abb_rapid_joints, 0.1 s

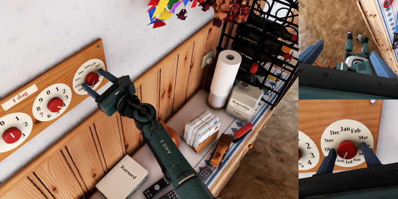R joints 144 -10 109 83 119 20 90, 520 -606 1487, 70 -71 0, -70 -70 14, 58. L joints 167 17 -147 61 -24 115 -160, 386 229 1435, 0 0 -100, 0 -100 0, 110. Torso joints 437. Camera 383 -55 2058, -3 -63 -77, -100 6 0
T_ROB_R: MoveAbsJ [144.3,-10.2,109.0,83.0,119.1,19.6,90.1], vmax, fine, tool0;
T_ROB_R: g_MoveTo 58.2;
T_ROB_L: MoveAbsJ [166.6,17.5,-146.7,60.6,-24.2,115.2,-160.0], vmax, fine, tool0;
T_ROB_L: g_MoveTo 110.0;
Set_torso [437.1];

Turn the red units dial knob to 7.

T_ROB_R: MoveAbsJ [144.3,-10.7,108.7,83.7,119.6,19.8,89.7], vmax, fine, tool0;
T_ROB_R: g_MoveTo 66.2;
T_ROB_L: MoveAbsJ [166.6,17.5,-146.7,60.7,-24.2,115.1,-160.0], vmax, fine, tool0;
